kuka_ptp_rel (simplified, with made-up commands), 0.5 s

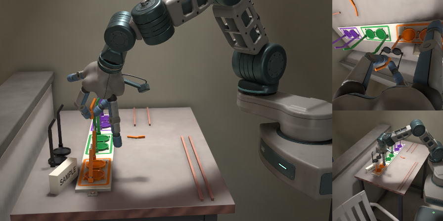R joints 61 -88 31 89 51 46 -45, 600 -140 148, 26 -47 -84, 87 49 0, 4, tips 0 -11 157, 119 0 143, 0 12 157, -119 0 142. Torso joints 546. Base. Camera 657 936 494, -22 -93 -31, -97 23 0

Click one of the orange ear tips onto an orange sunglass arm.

PTP_REL {A1 -22.00, A2 24.56, A3 10.01, A4 -12.13, A5 22.10, A6 11.45, A7 3.63}
GRIP(0.0)
SET_index({index_x -1.2, index_y 0.0, index_z 1.1})
SET_ring({ring_x 8.6, ring_y 0.0, ring_z 6.5})
